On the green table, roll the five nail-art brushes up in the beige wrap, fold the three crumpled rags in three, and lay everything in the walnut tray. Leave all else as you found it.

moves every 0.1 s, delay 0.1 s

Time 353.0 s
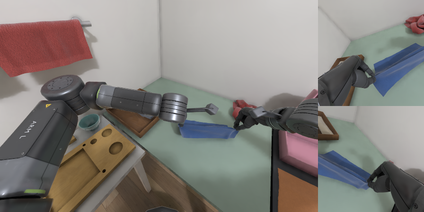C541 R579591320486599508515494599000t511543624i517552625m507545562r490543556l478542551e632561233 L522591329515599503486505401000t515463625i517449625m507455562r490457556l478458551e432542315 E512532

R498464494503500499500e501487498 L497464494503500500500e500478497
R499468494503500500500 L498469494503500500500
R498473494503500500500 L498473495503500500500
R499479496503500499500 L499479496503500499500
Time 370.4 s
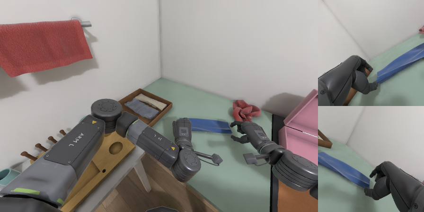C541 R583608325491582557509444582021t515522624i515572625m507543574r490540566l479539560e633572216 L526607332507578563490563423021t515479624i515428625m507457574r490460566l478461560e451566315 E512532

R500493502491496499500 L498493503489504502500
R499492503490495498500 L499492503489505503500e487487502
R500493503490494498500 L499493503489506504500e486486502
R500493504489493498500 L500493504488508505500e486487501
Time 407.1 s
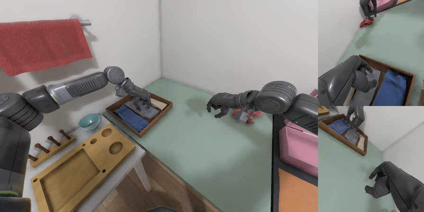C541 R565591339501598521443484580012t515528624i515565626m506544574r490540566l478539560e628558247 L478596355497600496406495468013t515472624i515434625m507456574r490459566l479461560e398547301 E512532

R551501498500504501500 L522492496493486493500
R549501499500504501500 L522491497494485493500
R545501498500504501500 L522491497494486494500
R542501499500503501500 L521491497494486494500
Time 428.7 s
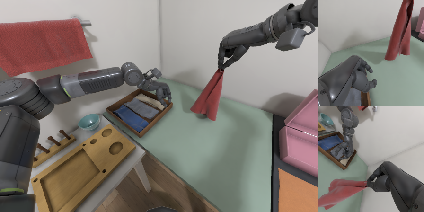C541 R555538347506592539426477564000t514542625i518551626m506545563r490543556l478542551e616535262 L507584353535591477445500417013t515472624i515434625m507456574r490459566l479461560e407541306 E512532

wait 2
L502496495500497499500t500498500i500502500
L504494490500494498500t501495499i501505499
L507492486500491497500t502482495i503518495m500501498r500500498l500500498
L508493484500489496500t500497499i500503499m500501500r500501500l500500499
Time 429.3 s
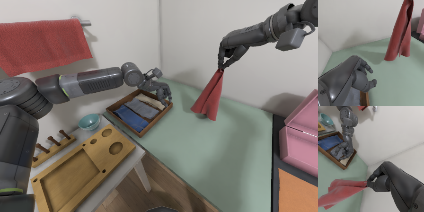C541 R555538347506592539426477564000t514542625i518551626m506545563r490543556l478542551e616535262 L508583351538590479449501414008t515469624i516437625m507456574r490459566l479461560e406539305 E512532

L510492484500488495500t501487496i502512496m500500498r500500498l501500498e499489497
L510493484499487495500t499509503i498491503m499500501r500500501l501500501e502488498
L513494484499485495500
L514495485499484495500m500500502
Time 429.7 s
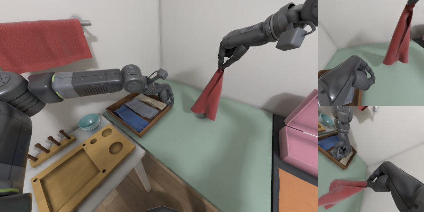C541 R555538347506592539426477564000t514542625i518551626m506545563r490543556l478542551e616535262 L512581345547587485465503407000t516463623i516443624m506457573r490460565l479461559e406534304 E512532

L517496485500484495500
L518496486500483494500
L520498487499482494500
L521500489499482493500
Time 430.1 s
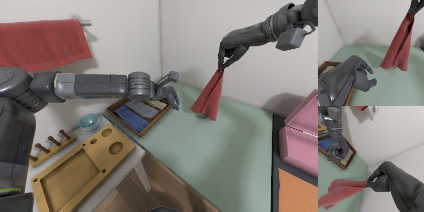C541 R555538347506592539426477564000t514542625i518551626m506545563r490543556l478542551e616535262 L519579341555584497486505401008t515470624i515437625m506456575r490460566l479461560e412534307 E512532

L522501491500482493500e531502512
L522503493500483493500e535501511
L523504495499483494500
L523506496499483494500
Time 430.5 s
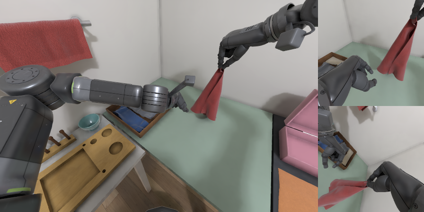C541 R555538347506592539426477564000t514542625i518551626m506545563r490543556l478542551e616535262 L528580338561578510510505401008t515470624i515437625m506456575r490460566l479461560e425535311 E512532

L522506498500484495500
L521507499500486495500
L520507500500487495500
L519507501500488495500
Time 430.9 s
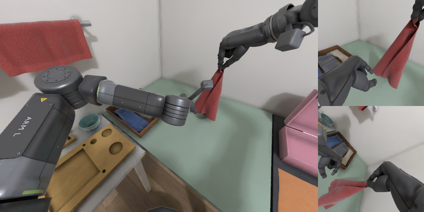C541 R555538347506592539426477564000t514542625i518551626m506545563r490543556l478542551e615535262 L537583338563574522531502405008t515470624i515437625m506456575r490460566l479461560e440539314 E512532

L517506502500490496500
L514506502500492497500e523517502
L507504501500495498500e513516502
L502501500e505510501
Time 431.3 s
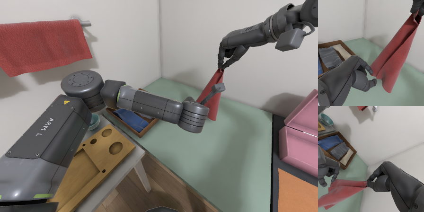C541 R555538347505592539426477564000t514542625i518551626m506545563r490543556l478542551e615535262 L544586340563571531543500410008t515470624i515437625m506456575r490460566l479461560e449544315 E512532

R498498499 Le501503500
hold
hold
hold
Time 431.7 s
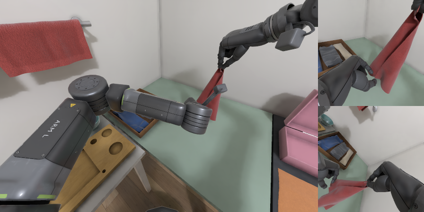C541 R555538347505592539426477564000t514542625i518551626m506545563r490543556l478542551e615535262 L544586340564571531544500410008t515470624i515437625m506456575r490460566l479461560e449545316 E512532

hold
hold
hold
L502503501
L505507503e506513501
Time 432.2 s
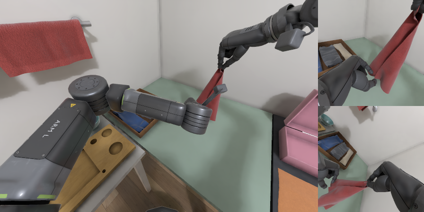C541 R555538347505592539426477564000t514542625i518551626m506545563r490543556l478542551e615535262 L544586340564571531544500410008t515470624i515437625m506456575r490460566l479461560e449545315 E512532

L507510504e507519501
L507511504e507519501
L507509504e507513500
L506509504
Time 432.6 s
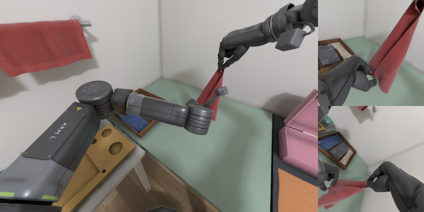C541 R555538347505592539426477564000t514542625i518551626m506545563r490543556l478542551e615535262 L547590342563571531544500410008t515470624i515437625m506456575r490460566l479461560e452551316 E512532

L504505502
hold
hold
hold
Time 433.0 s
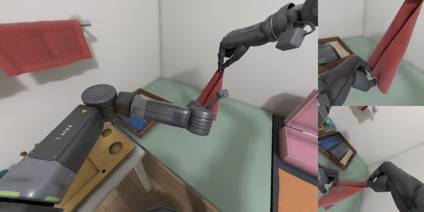C541 R555538347505592539426477564000t514542625i518551626m506545563r490543556l478542551e615535262 L549592343564571531544500410008t515470624i515437625m506456575r490460566l479461560e453552316 E512532

hold
hold
hold
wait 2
L499499500t500494500i501505500
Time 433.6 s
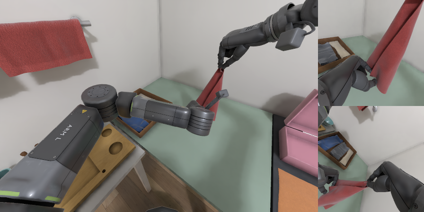C541 R555538347505592539426477564000t514542625i518551626m506545563r490543556l478542551e615535262 L549592343564571531544500410008t515470624i515437625m506456575r490460566l479461560e453552316 E512532

L499498501
Li501505500
L499498501t500495500i500505500
Lt500495500i500505500
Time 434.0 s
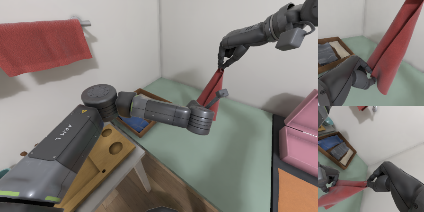C541 R555538347505592539426477564000t514542625i518551626m506545563r490543556l478542551e615535262 L549592343564571531544500410000t515464624i516442626m506456575r490460566l479461560e453552316 E512532

Li500505500
Lt500495500i501506500
Lt500494500i501506499
Lt500493499i501507498
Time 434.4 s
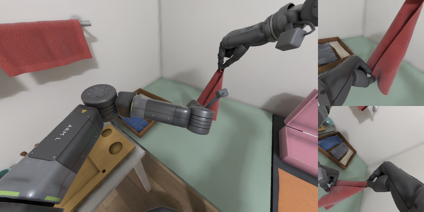C541 R555538347505592539426477564000t514542625i518551626m506545563r490543556l478542551e615535262 L549592343564571531544500410000t515461625i516446626m506456575r490460566l479461560e453552316 E512532

Li500503499
Lt501489496i502512496m500500499r500500499l500500499
Lt502481492i504520492m500500497r500500497l500500497
Lt502476489i505526488
Li505525489m500500497r500500497l501500497
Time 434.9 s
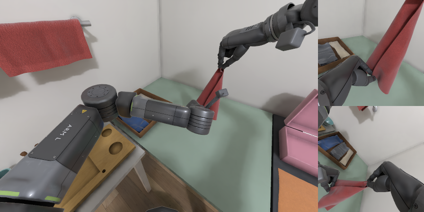C541 R555538347505592539426477564000t514542625i518551626m506545563r490543556l478542551e615535262 L549592343564571531544500410000t515460625i516447626m506456573r490460564l479461558e453552316 E512532

Lm500500497r500500497l501499498
Lm500500497l501499498
R499499499499502500500 L498498500500500501500m500500497r500500497l500500498
R501498500498505501500 L496497502500502502500m500500497l500500498
R502498502497508502500 L494496503500503502500m500500497r500500497l500500498
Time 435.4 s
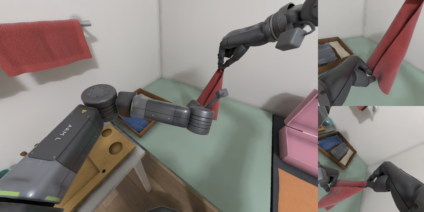C541 R555538347506592538427478565000t514542625i518551626m506545563r490543556l478542551e615534262 L549592343563571531544500410000t516461625i516448626m507456568r490460560l479460554e452552316 E512532

R502498502497510502500 L493496505500504502500m500500497l500499498
R502499503496511502500 L493496505500505502500m500500497r500499498
R504498502496511503500 L492495506499505503500l500499499
R505497503496512503500 L492495506499506503500m500499498r499499499l500499499
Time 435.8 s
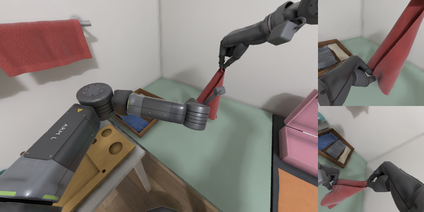C541 R557538348508594534436479574000t514542625i518551626m506545563r490543556l478542551e614533263 L547591345562573528540502408000t516461625i516448626m507456565r490460558l479459552e449551316 E512532

R506497503497513503500 L492494507500506504500r499499499
R505498504497514504500 L491494508500506504500
R505499504497515505500 L490493508500507505500r500499499
R506498504496515505500 L490492509500507505500r500499499
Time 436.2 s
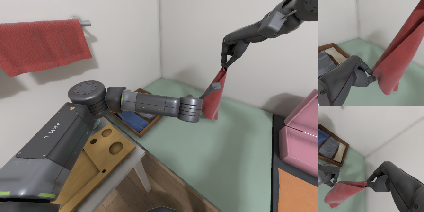C541 R559537350508596528451480585000t514542625i518551626m506545563r490543556l478542551e613531263 L544590348561576522532503405000t516461625i516448626m507455563r490458557l478458551e445549316 E512532

R507497504496515505500 L490491509500508505500e488489499
R508498504497516505500 L490490510500508505500r500499499e488487498
R508499504497516505500 L490489510501508505500e488490498
R509499504498517506500 L491488511501508505500e489492498
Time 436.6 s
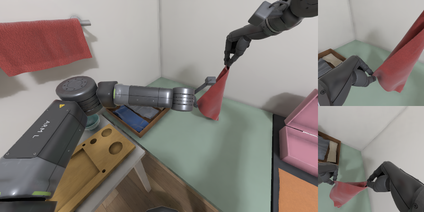C541 R562537351506598521471481594000t514542625i518551626m506545563r490543556l478542551e612529264 L540587351557581516522504402000t516461625i516448626m507455563r490458556l478458551e440545315 E512532

R509499504498518507500 L491488510501509505500e489491498
R509500505498518507500 L491487511501509506500e491491498
R509500505498518507500 L491486511501509506500e492492498
R509500505499518507500 L491486511502509506500e493492498
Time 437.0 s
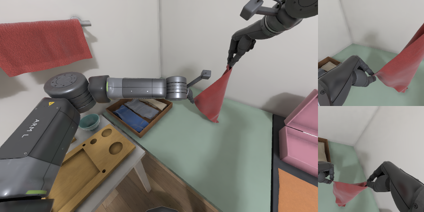C541 R566537353501599517495483598000t514542625i518551626m506545563r490543556l478542551e611528265 L537583356552584511510507401000t516461625i516448626m507455563r490457556l478458551e435541315 E512532

R510500504500519507500e497496501 L491485511502509506500
R511501504500519507500e497495501 L492485511502510506500
R511502504501519507500 L494484511502510506500
R510502504501518507500 L495484511503509505500
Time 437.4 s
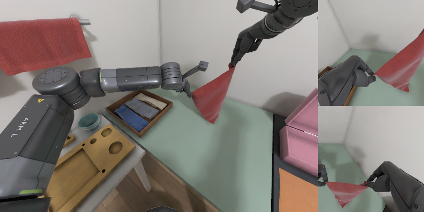C541 R571538356495599516525485596000t514542625i518551626m506545563r490543556l478542551e609526265 L533577361545589506494509401000t516461625i516448626m507455563r490457556l478458551e433536313 E512532

R510504504501518507500 L495485510503509506500
R510503504502518507500 L496484511503509506500
R510504504503519507500 L496483511503510506500
R509504503503518506500 L498484509503509505500
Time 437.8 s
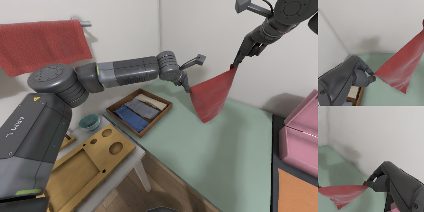C541 R575540358490597521549487586000t514542625i518551626m506545563r490543556l478542551e609527266 L532572365539592504481512403000t516461625i516448626m507455563r490457556l478458551e433534313 E512532

R509504503503517506500 L498484509503509505500
R509505503503517506500 L499484508504509505500
R510506503504517506500 L500484509504509505500
R509505503504517505500 L501485508504508504500
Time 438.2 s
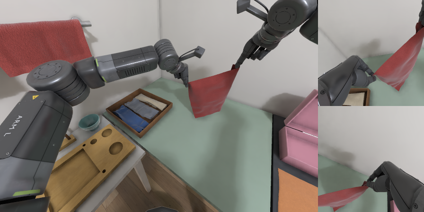C541 R579542360487596526567489573000t514542625i518551626m506545563r490543556l478542551e609528267 L531567369533594503470514406000t516461625i516448626m507455563r490457556l478458551e435533313 E512532

R508505502504516504500e497501503 L501485508504508504500
R507505502504515504500e497500503 L502485507504508504500
R507505502504515504500e497500503 L502485507504507504500
R507504502504514504500 L503486506503507503500
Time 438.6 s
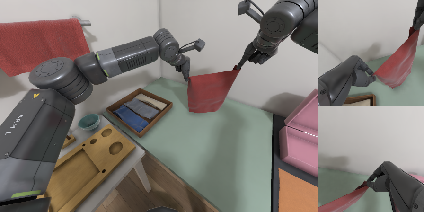C541 R582544361488593534582490556000t514542625i518551626m506545563r490543556l478542551e608528267 L532561372528596505458516411000t516461625i516448626m507455563r490457556l478458551e438532312 E512532

R507505502504514503500 L503487505503507503500
R507506502504513502500 L503489505503506503500
R505505503504512502500 L503489505504506503500
R505504502504511502500 L503488504504505502500
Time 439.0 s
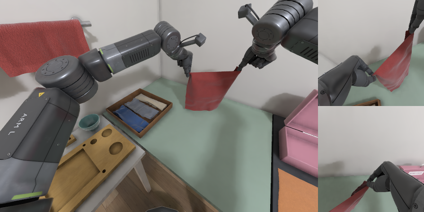C541 R585547363490590542592492539000t514542625i518551626m506545563r490543556l478542551e607530269 L533557375524597506449518416000t516461625i516448626m507455563r490457556l478458551e442531313 E512532

R504504501504510502500 L503489503503505502500
R504504501504509502500 L504490503503505502500
R504504501503509501500 L504491503503504502500
R504503501503508501500 L503492503502504501500
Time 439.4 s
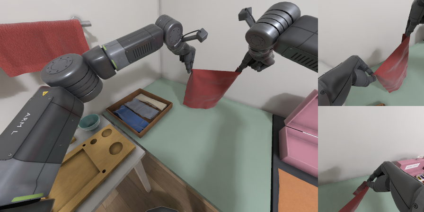C541 R587549364494588548596493526000t514542625i518551626m506545563r490543556l478542551e606531270 L535553377521597509443520420000t517461625i516448626m507455563r490457556l478458551e446530312 E512532

R503502500502507501500 L502492502502503501500
R501501500502505501500 L501494501502502501500
R500499499501503500500
hold
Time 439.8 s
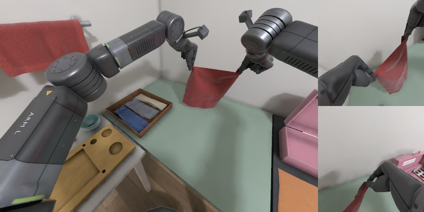C541 R589550365497586551599494516000t514542625i518551626m506545563r490543556l478542551e605532271 L536550378520597511439521423000t517461625i516448626m507455563r490457556l478458551e449529312 E512532

R499498499
hold
hold
hold
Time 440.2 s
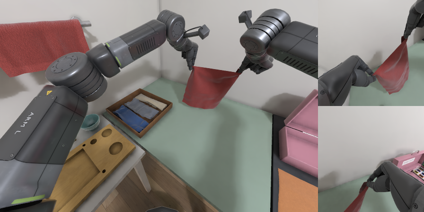C541 R589550365498586551599494515000t514542625i518551626m506545563r490543556l478542551e605532271 L536550379520597511439521424000t517461625i516448626m507455563r490457556l478458551e449529312 E512532

hold
hold
hold
hold
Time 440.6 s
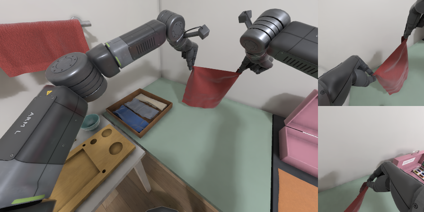C541 R589550365498586551599494515000t514542625i518551626m506545563r490543556l478542551e605532271 L536550379520597511439521424000t517461625i516448626m507455563r490457556l478458551e449529312 E512532

hold
hold
hold
hold
